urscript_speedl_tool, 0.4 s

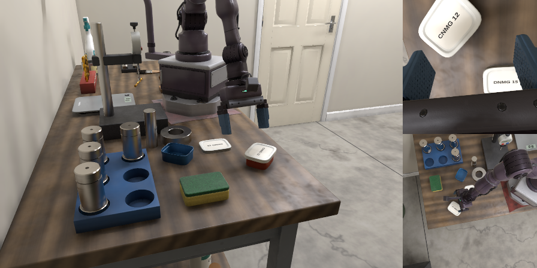R 110 311 693, 15 91 -38, -94 0 -35, 94. Camera 400, 0 43 90, 100 0 0

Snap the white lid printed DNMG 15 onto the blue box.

speedl(in_tool([-0.099, 0.076, -0.024, -0.02, 0.38, 0.02]), a=5)
rq_move(0)
